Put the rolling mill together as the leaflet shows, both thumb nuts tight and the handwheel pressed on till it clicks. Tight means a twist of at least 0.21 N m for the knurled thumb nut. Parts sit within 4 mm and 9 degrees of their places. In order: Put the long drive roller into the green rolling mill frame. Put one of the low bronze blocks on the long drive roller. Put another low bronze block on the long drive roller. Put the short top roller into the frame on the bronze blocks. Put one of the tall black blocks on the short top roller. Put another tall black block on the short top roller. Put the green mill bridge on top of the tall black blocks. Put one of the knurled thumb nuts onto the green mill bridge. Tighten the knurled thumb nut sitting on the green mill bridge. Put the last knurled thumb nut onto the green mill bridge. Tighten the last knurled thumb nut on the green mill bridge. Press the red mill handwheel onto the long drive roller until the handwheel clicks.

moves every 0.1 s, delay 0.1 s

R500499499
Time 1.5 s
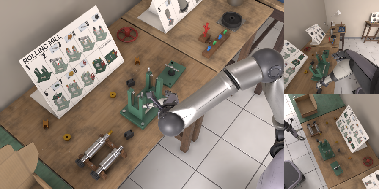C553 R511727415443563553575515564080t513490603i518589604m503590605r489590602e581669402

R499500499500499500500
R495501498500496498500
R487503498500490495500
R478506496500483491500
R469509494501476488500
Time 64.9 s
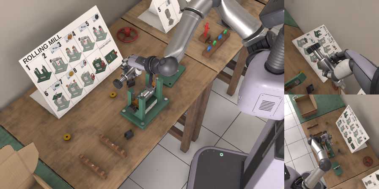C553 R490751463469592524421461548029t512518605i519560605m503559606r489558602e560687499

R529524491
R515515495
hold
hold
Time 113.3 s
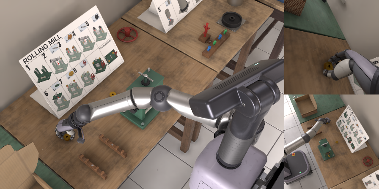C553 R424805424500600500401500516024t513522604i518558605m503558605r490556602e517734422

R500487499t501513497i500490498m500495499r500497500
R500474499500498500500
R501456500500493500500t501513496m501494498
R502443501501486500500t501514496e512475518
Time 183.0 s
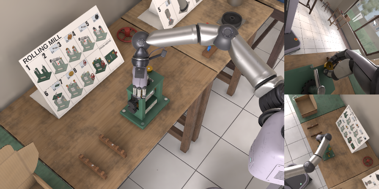C553 R500761448501600501481501402021t512524604i518557605m503558605r490553602e575709470

R500498497500564501500t504526490i498482494m501490497
R499499497500560501500t503521492i498485495m501491497
R499499496500556501500t503518494i498487496m500493498
R499499497500554501500t503515495i498489497m500495498
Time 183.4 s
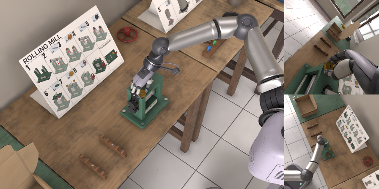C553 R500761447501600501412502452022t512523604i519557605m503558605r490551602e590696473

R499499497500552501500t503513497i499491498e483425434
R500499499500552501500t503512497m501495499
R500499499500552501500t503513497
R500498500500556500500
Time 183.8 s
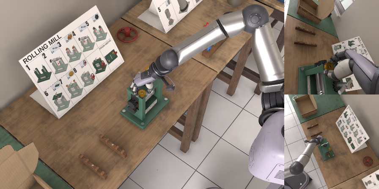C553 R500761446501600500401501514023t512522604i518557605m503558605r490551602e582672445

R499499500501562500500
R499499500501566500500e466504425
R499499500502567501500m500495498
R499499500501567501500t502512497e469521467
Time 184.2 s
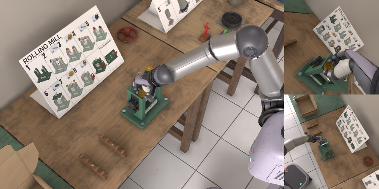C553 R500761447501600500430501571023t513522604i518557606m503557605r490551602e573669420

R499499500501567500500
R500499500500567500500t502512497i499492498m500497499e466531495
R500499500500567500500
R500499500500567500500e466540512
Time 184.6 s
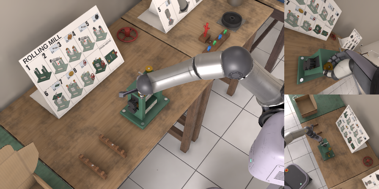C553 R499761447500600500505500600023t513521604i518556605m503557605r490551602e562677410

R500499500500566500500i499493498
R501500500500562500500
R501499500500554500500
R501499499500538499500
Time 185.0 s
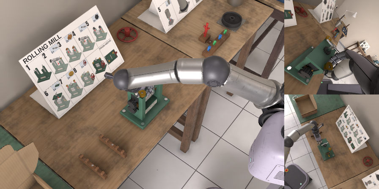C553 R499761447499600500576500565023t512522604i518557606m503558605r490551602e551692415

R501499499500520499500t503513497i499491498m501495499
Ri499490497m501495498
hold
Rt502512497
